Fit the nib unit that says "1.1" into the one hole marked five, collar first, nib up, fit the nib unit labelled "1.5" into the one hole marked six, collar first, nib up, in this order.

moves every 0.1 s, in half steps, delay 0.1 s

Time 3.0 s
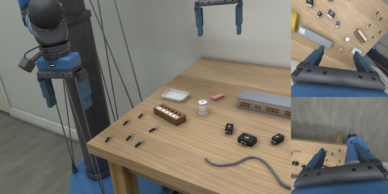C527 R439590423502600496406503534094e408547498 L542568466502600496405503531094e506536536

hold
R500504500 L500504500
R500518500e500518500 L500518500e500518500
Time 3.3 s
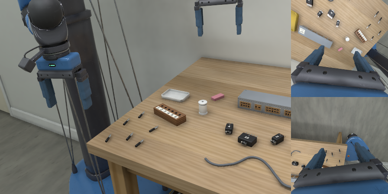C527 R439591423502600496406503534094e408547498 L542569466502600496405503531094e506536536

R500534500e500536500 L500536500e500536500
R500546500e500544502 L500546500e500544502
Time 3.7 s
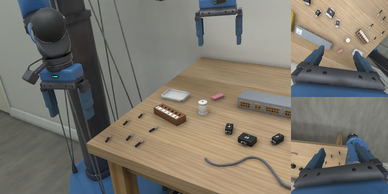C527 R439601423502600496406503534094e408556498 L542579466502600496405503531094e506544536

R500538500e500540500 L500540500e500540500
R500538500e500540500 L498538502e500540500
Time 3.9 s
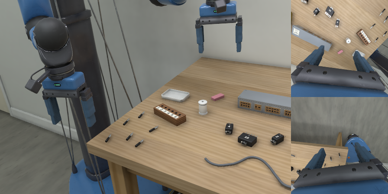C527 R439604423502600496406503534094e408558498 L542582466502600496405503531094e506547536

R500530502e500540500 L498530502e500540498
R500514502e500528498 L500514500e502526496
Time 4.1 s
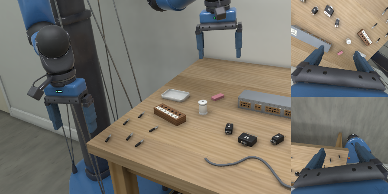C527 R439609424502600496406503534094e408565498 L542587466502600496405503531094e506553536

R500502500
hold
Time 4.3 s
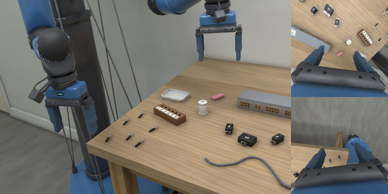C527 R439609424502600496406503534094e408566498 L542587466502600496405503531094e506554536

hold
hold
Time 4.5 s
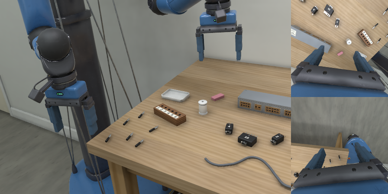C527 R439609423502600496406503534094e408566498 L542587466502600496405503531094e506554536

L488502499500500500460
L474506499498500500460
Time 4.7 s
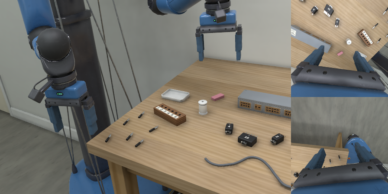C527 R439609424502600496406503534094e408566498 L541587466502600496405503531094e506554536

L453510497492500501460
L431514495486500501500
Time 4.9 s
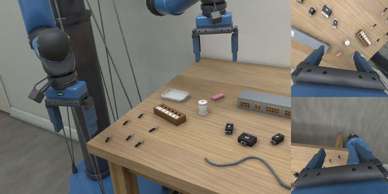C527 R439609423502600496406503534094e408566498 L538588466502600495405503531094e505555537

L411520495476500502460
L401526494466500505460
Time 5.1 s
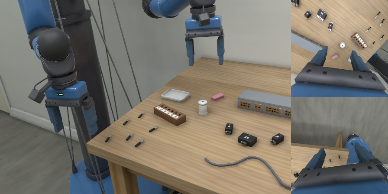C527 R439609423502600496406503534094e408566498 L529590465501599488405505530067e501558540

L397528492460500506460
L397530490459498508472
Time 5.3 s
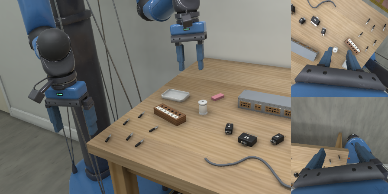C527 R439609424502600496406503534094e408566498 L518593464499597475405507530038e496561548

L397532490459500510500
L399534490459500510500
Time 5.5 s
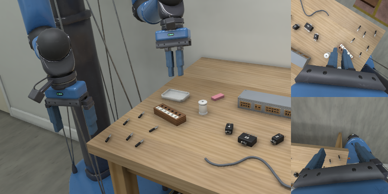C527 R439609424502600496406503534094e408566498 L507596463497592460404509528017e491565559

L399538492461500512500
L399540492465502511500
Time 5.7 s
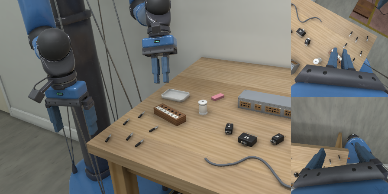C527 R439609424502600496406503534094e408566498 L492601462493583444404509526017e486566573

L401542492469504513500
L401546494473504515500
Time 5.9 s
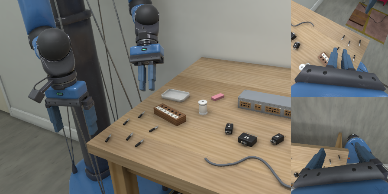C527 R439609424502600496406503534094e408566498 L481606461488575435404508526017e486566579

L405550491477506514500
L410554489481506514500
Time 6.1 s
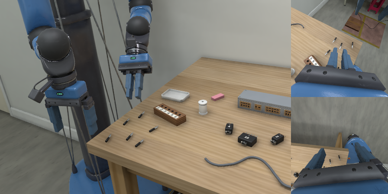C527 R439609424502600496406503534094e408566498 L473610461485570430404506527017e486566581

L424556487487506511500
L440552486491506509500
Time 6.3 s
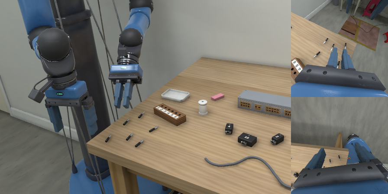C527 R439609424502600496406503534094e408566498 L462617459479564426404502529017e486566580

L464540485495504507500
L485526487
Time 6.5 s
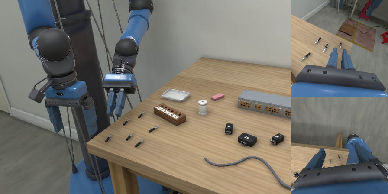C527 R439609424502600496406503534094e408566498 L458622458476562425405500531017e486566578

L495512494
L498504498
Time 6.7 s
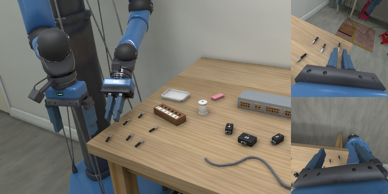C527 R439609423502600496406503534094e408566498 L457624457476562425405500531017e486566577

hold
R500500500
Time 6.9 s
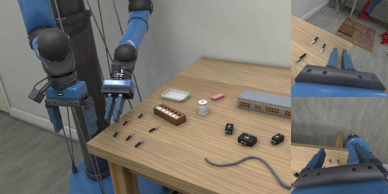C527 R439609424502600496406503534094e408566498 L457624457476562425405500531017e486566577

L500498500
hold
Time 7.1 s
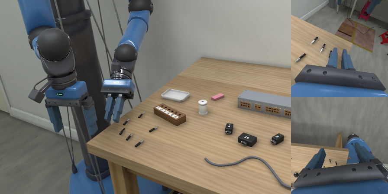C527 R439609424502600496406503534094e408566498 L457624457476562425405500531017e486566577

hold
L507500505
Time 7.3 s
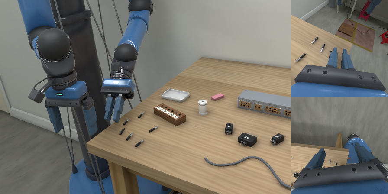C527 R439609423502600496406503534094e408566498 L457624457476562425405500531017e486566577

L517496512502502500500
L532492523508502497500
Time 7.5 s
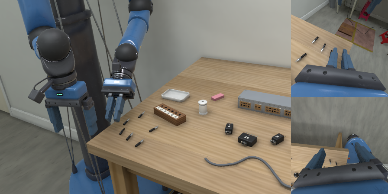C527 R439609423502600496406503534094e408566498 L458624458476562425405500531017e486566577

L543490532516502494500
L539496528516502494500
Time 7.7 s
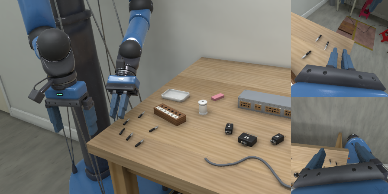C527 R439609423502600496406503534094e408566498 L462623461476565428405500532017e486566579

L526504516510502497500
L513506507506502499500
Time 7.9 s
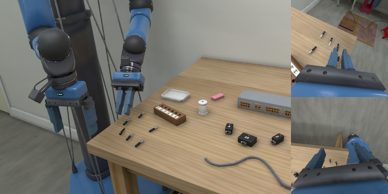C527 R439609424502600496406503534094e408566498 L466622463476569432406500533017e486566581

hold
hold
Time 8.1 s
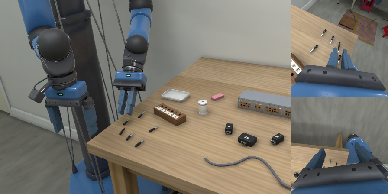C527 R439609423502600496406503534094e408566498 L467623464476570433406499534017e486566581

hold
L497506494
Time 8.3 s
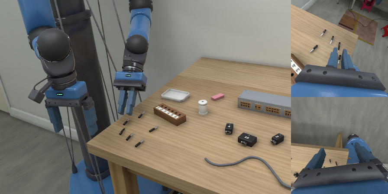C527 R439609423502600496406503534094e408566498 L467623464476571433406500534017e486566581

L495512486
L492520477
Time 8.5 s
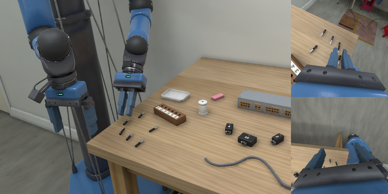C527 R439609424502600496406503534094e408566498 L467624463476570433406500534017e486566581

L491528469
L491526475
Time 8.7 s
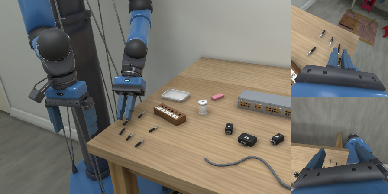C527 R439609424502600496406503534094e408566498 L465628459476571433406500534017e486566575

L494520482
L497514490
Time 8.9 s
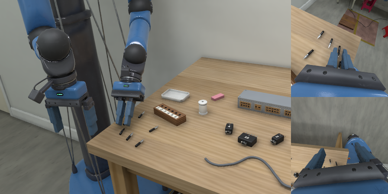C527 R439609423502600496406503534094e408566498 L465630457476571433406500534017e485566574

L498508496
hold
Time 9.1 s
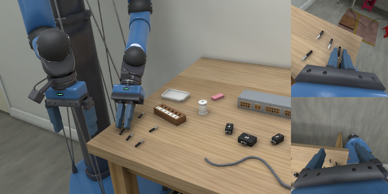C527 R439609423502600496406503534094e408566498 L464631456476570433406500534017e485566572

L500500500
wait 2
L500500500500500498483
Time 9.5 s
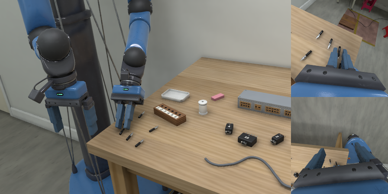C527 R439609423502600496406503534094e408566498 L464631456476570433406500534017e485566571

hold
L500500500500500500500
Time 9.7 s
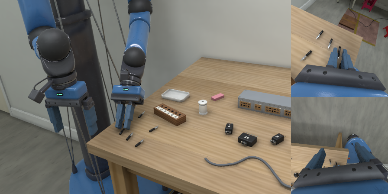C527 R439609423502600496406503534094e408566498 L464631456477571433406500534017e485566571

hold
hold
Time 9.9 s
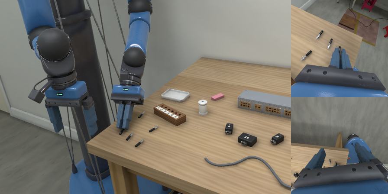C527 R439609424502600496406503534094e408566498 L464631456476571433406500534006e485566571

hold
hold
hold
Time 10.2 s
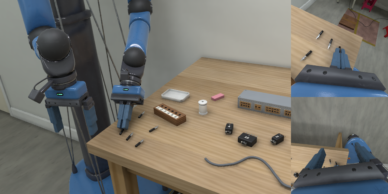C527 R439609423502600496406503534094e408566498 L464631456476571433406500534005e485566571

L500490502
L504478502500502496500
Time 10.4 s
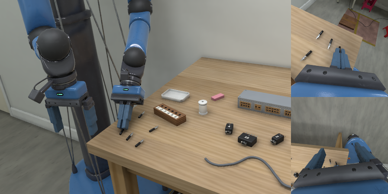C527 R439609423502600496406503534094e408566498 L465631456476571433406500534005e485566572

L517470504496514480500
L527470507490528461500
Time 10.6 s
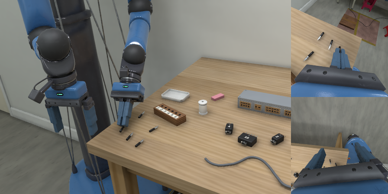C527 R439609423502600496406503534094e408566498 L465628456477571433407503536005e485566572

L535474509489538445500
L541478510488544437500
